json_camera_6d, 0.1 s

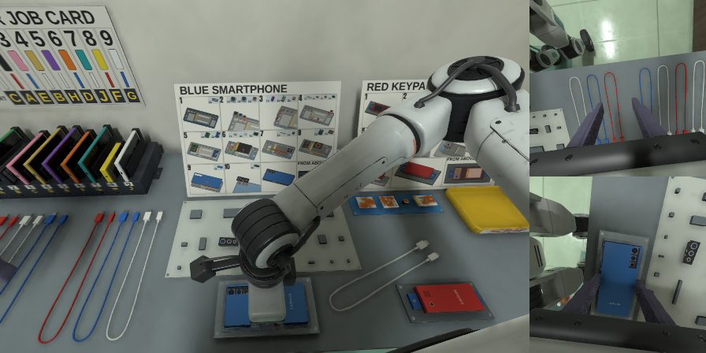R 1 242 459, 1 69 73, -5 -73 69, 73. L -437 149 362, 0 69 72, -100 5 -4, 60. Base. Camera 530, 0 -69 -73
{"right": {"position": [0.001, 0.242, 0.459], "rotation": [-0.999, 0.039, -0.029, -0.048, -0.726, 0.686], "gripper": 0.073}, "left": {"position": [-0.437, 0.149, 0.362], "rotation": [0.063, 0.723, -0.688, -0.998, 0.046, -0.042], "gripper": 0.060}, "base": [0.000, 0.000, 0.000]}

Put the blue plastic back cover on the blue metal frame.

{"right": {"position": [0.001, 0.244, 0.461], "rotation": [-0.999, 0.037, -0.028, -0.046, -0.725, 0.687], "gripper": 0.070}, "left": {"position": [-0.437, 0.149, 0.362], "rotation": [0.063, 0.723, -0.688, -0.998, 0.046, -0.042], "gripper": 0.060}, "base": [0.000, 0.000, 0.000]}
